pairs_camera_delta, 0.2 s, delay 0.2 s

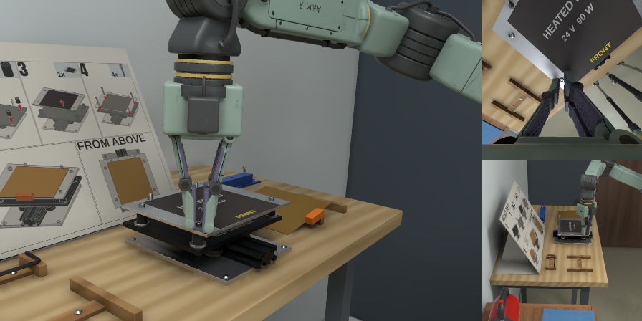R -48 60 544, -5 98 21, 99 3 11, 7. Base. Camera 259, 5 -98 -21

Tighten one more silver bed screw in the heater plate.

position x=+2 y=-1 z=+5 rotation rx=+2.6 ry=-45.8 rz=-9.9 grip=+14
